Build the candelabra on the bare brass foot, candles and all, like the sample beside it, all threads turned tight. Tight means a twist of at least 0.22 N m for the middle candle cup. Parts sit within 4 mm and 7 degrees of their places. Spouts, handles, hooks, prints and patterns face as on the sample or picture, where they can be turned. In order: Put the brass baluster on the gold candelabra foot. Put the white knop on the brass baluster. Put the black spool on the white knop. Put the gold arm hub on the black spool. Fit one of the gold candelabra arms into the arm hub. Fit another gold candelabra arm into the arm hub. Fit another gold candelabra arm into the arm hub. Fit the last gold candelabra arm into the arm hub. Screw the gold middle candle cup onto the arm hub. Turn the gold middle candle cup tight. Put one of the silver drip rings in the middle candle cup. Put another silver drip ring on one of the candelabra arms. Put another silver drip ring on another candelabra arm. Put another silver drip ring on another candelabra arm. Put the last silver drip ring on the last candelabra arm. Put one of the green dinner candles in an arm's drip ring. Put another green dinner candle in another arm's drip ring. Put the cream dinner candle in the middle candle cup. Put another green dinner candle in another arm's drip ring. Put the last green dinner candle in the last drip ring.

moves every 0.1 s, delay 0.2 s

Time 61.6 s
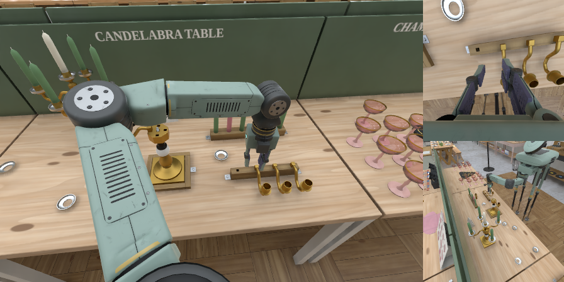C545 R537627349500600504600500499034e452555320

R502507501
hold
R499500500
hold
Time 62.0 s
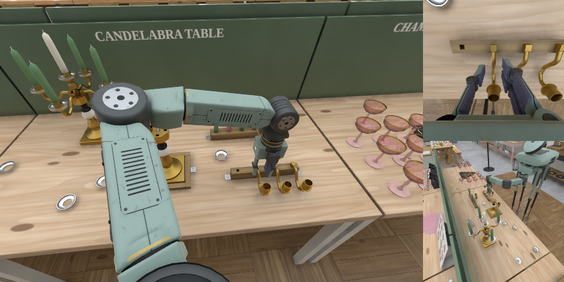C545 R543635348499600504600501509034e457558324

R499503500
R500510500501500499500
R500517500
R500522500500499499500
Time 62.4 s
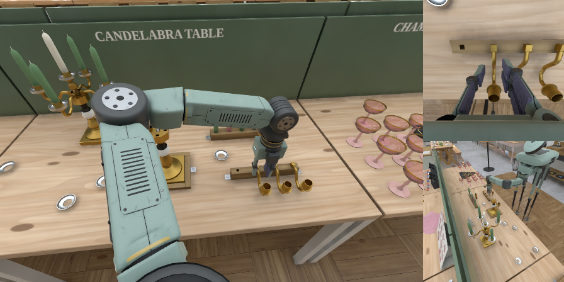C545 R542636348499600504600500509034e457558324

R500522500
R500518500
R500512500
R500505500
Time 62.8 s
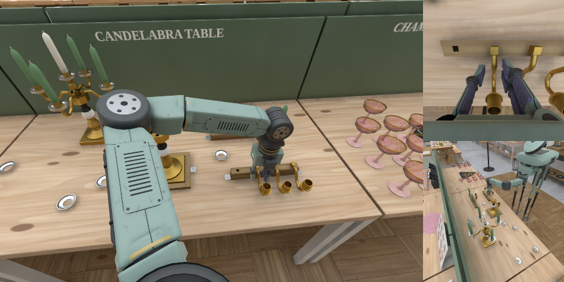C545 R542644348500600505600499510034e457562324

hold
hold
R500500500500500500466
hold
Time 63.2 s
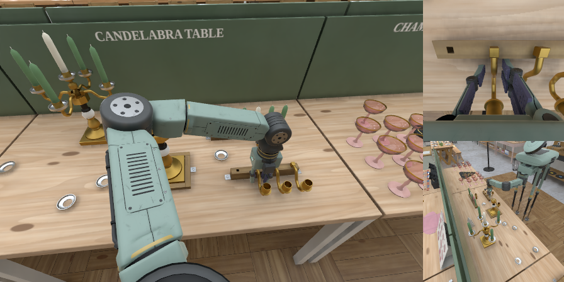C545 R542647348500600505599499510034e457564325

hold
hold
hold
hold
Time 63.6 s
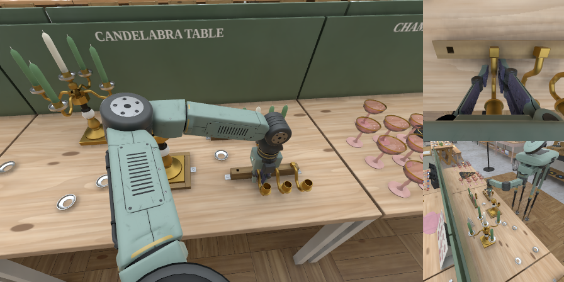C545 R542647348500600505599499510015e457564325

hold
hold
R499499500
R499491500
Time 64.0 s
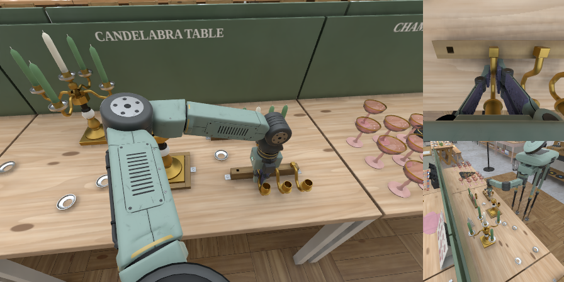C545 R542647348500600505599499510010e457564325

R500481499
R500474499
R498469499500498500500
R489462502500490500500
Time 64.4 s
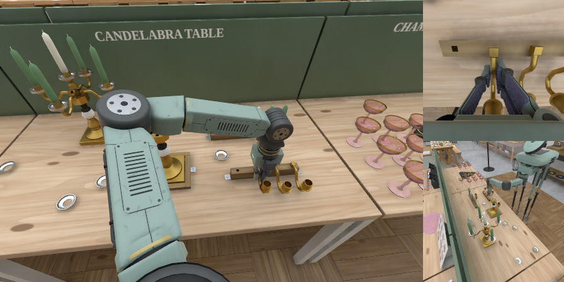C545 R542642348500600505600499510009e456562324

R478454504500481500500
R468451507499473500500e476480480
R462452508498469500500e472492480
R457452510498467500500e472491478
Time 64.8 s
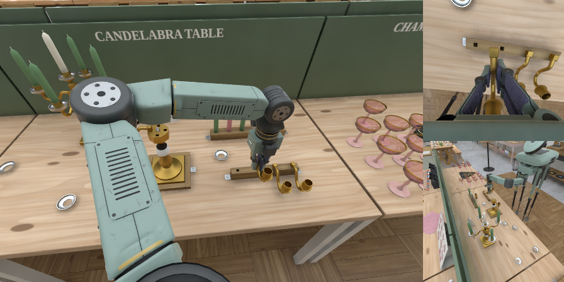C545 R536625349500600505596499528009e452553320

R455454511499468500500e473497479
R454456511499469500500e476495479
R452458512499470500500e479489476
R449460513499470500500
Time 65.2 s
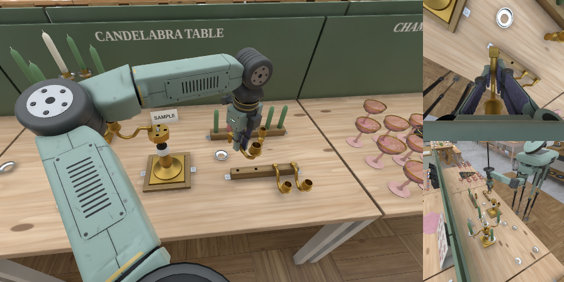C545 R519605353499600503574498567009e440549311

R448464513499470500500
R445470514499469500500
R443478514499468500500
R443493514500468500500
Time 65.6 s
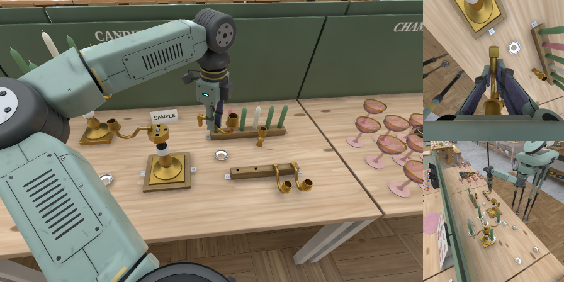C545 R497589358499600501538499592009e432544300

R450506512500472500500
R464514509500480500500
R482517505500489500500
R494512502
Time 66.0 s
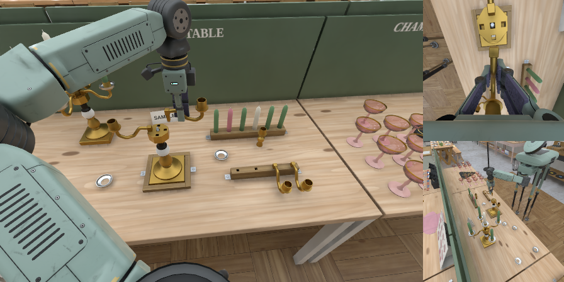C545 R475587364499600500496500600009e426541291

hold
hold
hold
R501501500
R501503500
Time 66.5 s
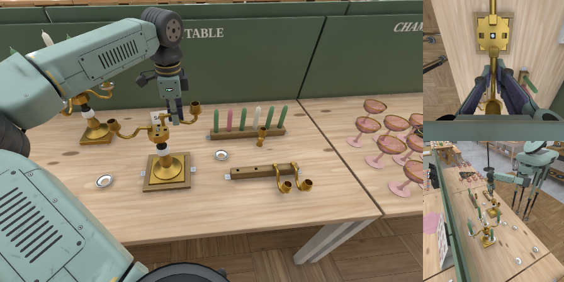C545 R472591365499600500490500599009e424542289

R501505499500499501500
R501505499e498504501
R501505500
R500505500
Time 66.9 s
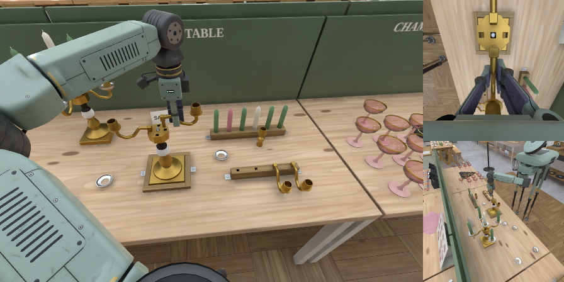C545 R473593364498600500489500599009e424543289

R500505500
R500505500
R500506500
R500506500
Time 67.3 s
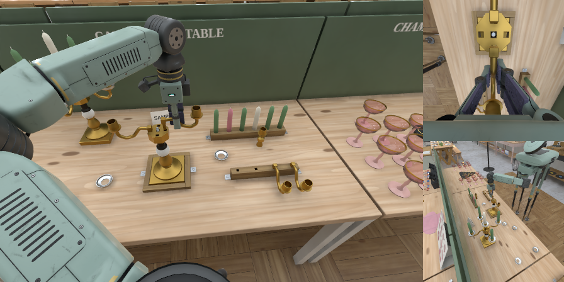C545 R473595364498600500489500599009e424544290

R500505500
R500505500
R500505500
R500505500
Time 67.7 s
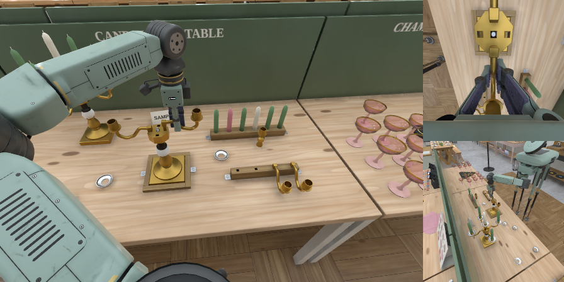C545 R473598364498600500489500599009e423545290

R500505500
R500505500
R499505500
R500505500
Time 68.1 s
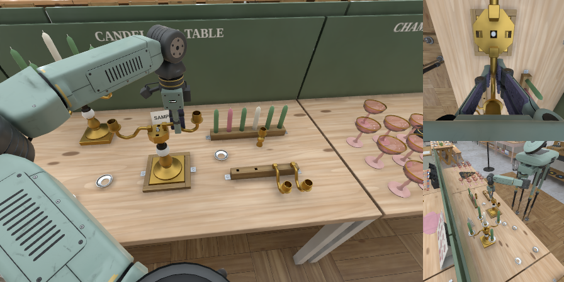C545 R473600364498600500489500599009e423546290

R500504500
R500502500
hold
hold
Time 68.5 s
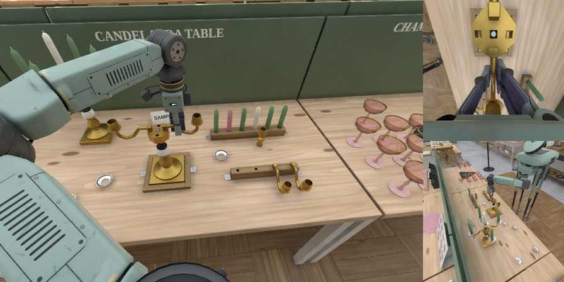C545 R473602364498600500489500599009e423547290

R500500500501500500524
hold
R500500500500500500500
R500500500
hold
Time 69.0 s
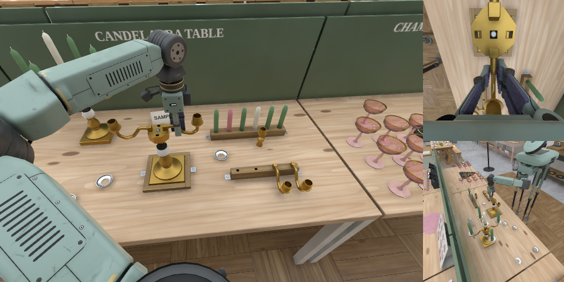C545 R473602364498600501489499599016e422547290

hold
R500495500
R500487500
R500479500
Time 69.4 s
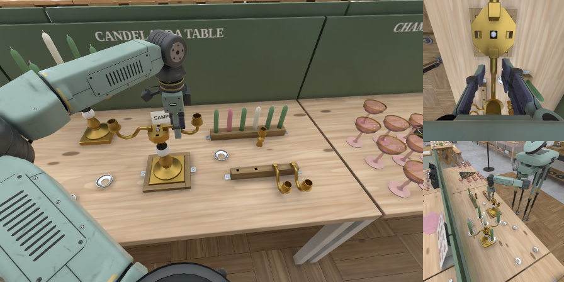C545 R473602364498600500489499599034e423547290

R500473500
R505467501500502500500
R513460502500506501500
R526463502500512501500
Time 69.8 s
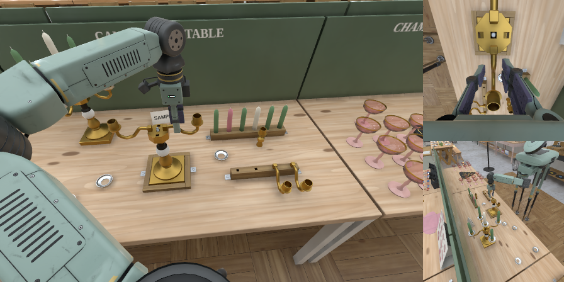C545 R473594364498600501489499599034e424544290

R542474503500519501500
R553491501500525500500e523500527
R557509498500528500500e520508528
R555523493500528501500e518512527
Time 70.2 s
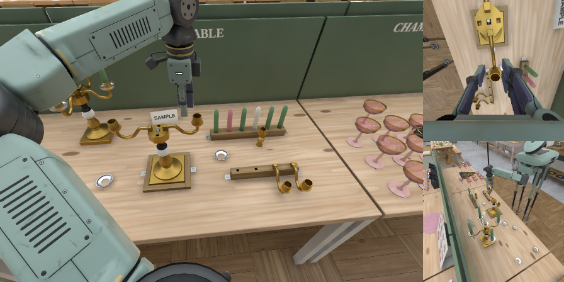C545 R483580365497600501506499600034e431537294

R551531490500526501500
R550538487500525500500
R546541486500525500500
R546541486500525500500
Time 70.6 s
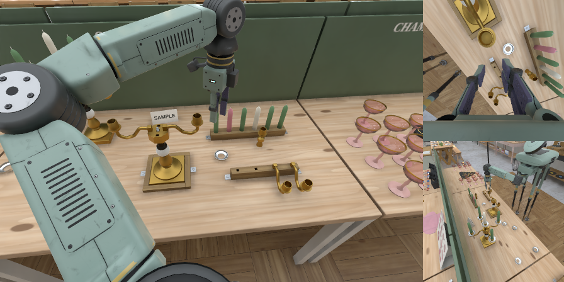C545 R506587363496600502544500590034e439541305

R545539487500525500500
R547537487500525499500
R549537487500527499500
R549535489500527500500
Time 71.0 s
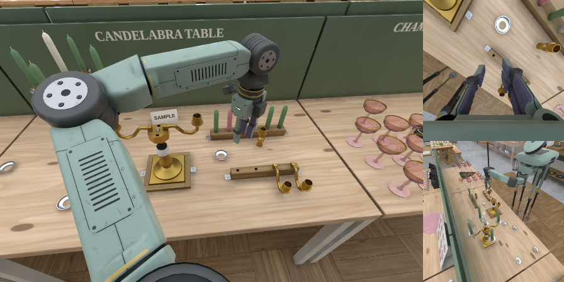C545 R525604357496600503573500568034e447549315

R550534491501527500500
R547535492501526500500e535524521
R543538493501524499500
R531535495500518499500
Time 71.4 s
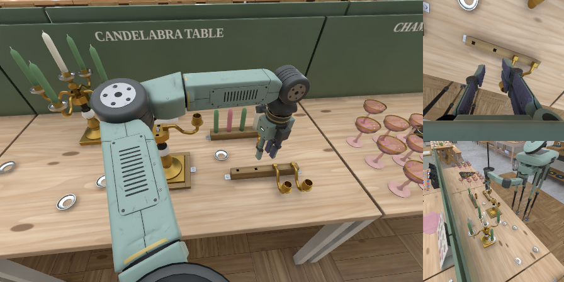C545 R546619352497600504593501536034e460557325

R517527498500510499500
R506516500
hold
hold
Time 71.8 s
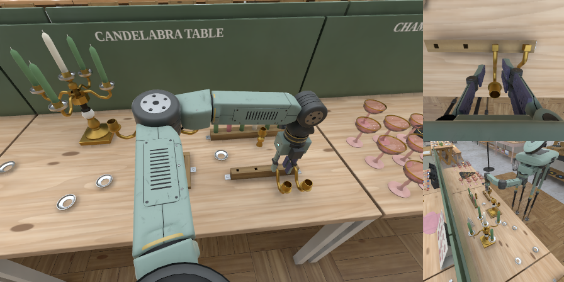C545 R559633350499600505600501510034e471566330

R500500500
hold
R500504500
R500510500
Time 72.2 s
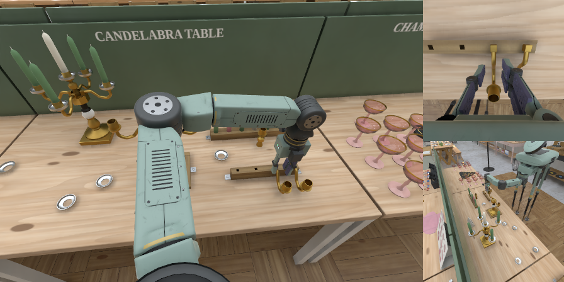C545 R560635350500600505600500509034e472567330

R500517500
R500522500
R500522500
R500519499
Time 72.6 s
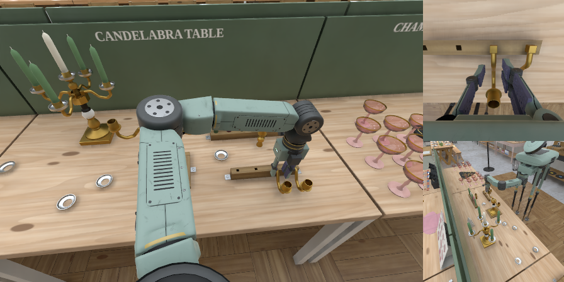C545 R560640350499600505600500510034e472569331

R500512500
R500505500
hold
hold
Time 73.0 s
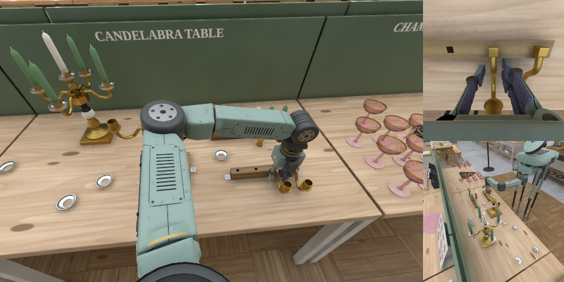C545 R560647350500600505600500510034e472572331

R500500500500500500466
hold
hold
hold
hold
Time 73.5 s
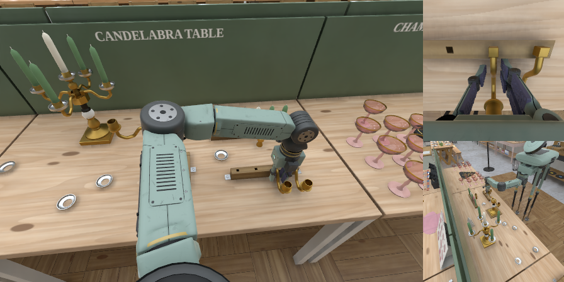C545 R560647350500600505600500510025e472572331

hold
hold
hold
R499495500
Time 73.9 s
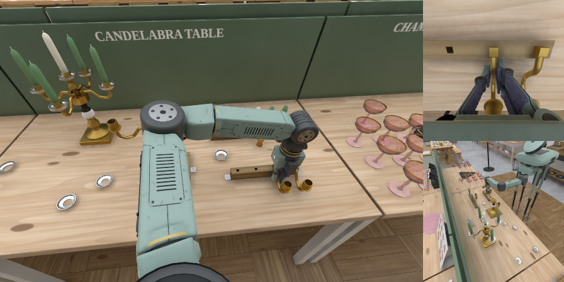C545 R560647350500600505600500510010e472572331

R500487499
R500478499
R500472499
R494467498
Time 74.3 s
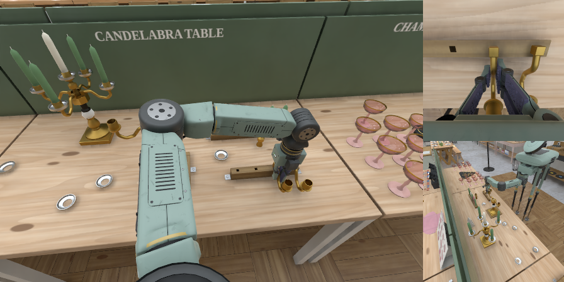C545 R560644350500600505600500510009e472571331

R483460496
R470457494
R458458493499499500500
R450463492
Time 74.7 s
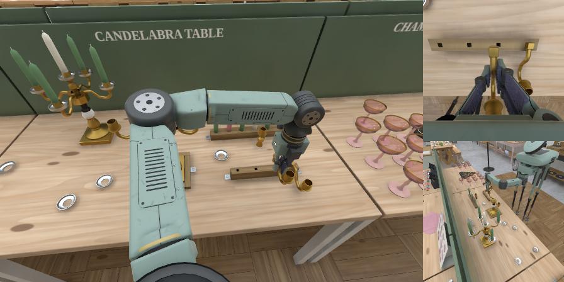C545 R555629349500600505600500510009e468564329

R445466492e452489473
R443468493
R444469494
R445469495498500501500
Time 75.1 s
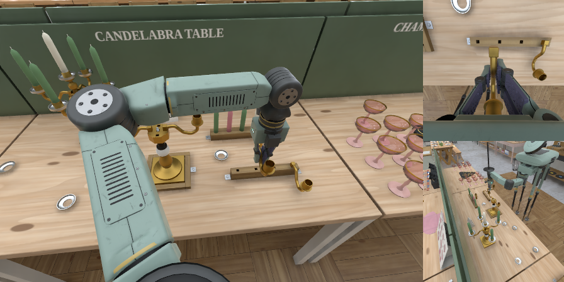C545 R535613345500600505599499510009e450556320

R444468496
R444468497
R444469498e469498464
R442470500499500500500e472501465
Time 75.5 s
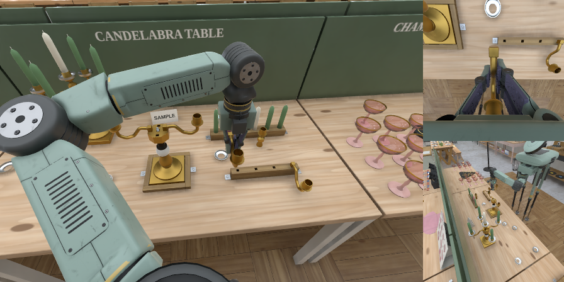C545 R512600343500600504599500510009e432553305

R442473501e477494463
R441477503e481486460
R438482505499499501500e483492463
R440493506e485501470
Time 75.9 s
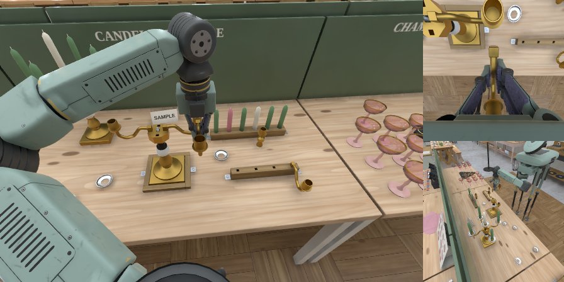C545 R488588343500600503599499510009e420552290

R443504507499500500500e488498471
R454512507e491498476
R472516504
R488515502500500501500
